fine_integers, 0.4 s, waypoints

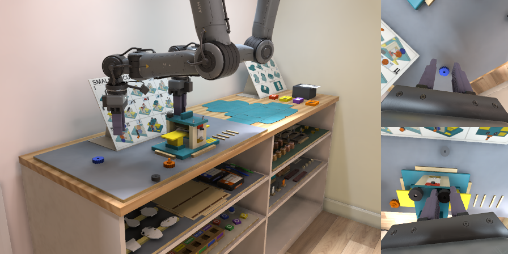R 255 26 978, 0 0 -100, 24 -97 0, 25. L 291 291 962, 0 0 -100, -64 77 0, 35. Base. Camera -578 988 1307, 60 -74 -30, -78 -63 0
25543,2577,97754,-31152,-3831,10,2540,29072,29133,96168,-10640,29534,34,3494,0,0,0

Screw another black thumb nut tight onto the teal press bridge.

25474,2665,97657,-31150,-3866,15,4039,29042,29165,96174,-10639,29537,40,3494,0,5,0
